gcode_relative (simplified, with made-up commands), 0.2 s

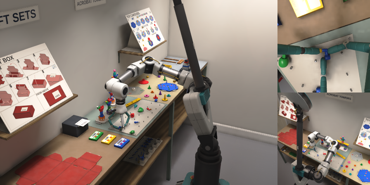R 537 153 -22, 2 1 -100, 62 -78 1, 19, tips 0 -16 166, 14 8 167, -14 7 166. Camera -228 1682 1002, 35 -84 -40, -92 -39 0

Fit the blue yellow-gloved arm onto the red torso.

G91 G1 X0.5 Y-0.2 Z8.0 A0.0 B-0.3 C-1.2 S4.5
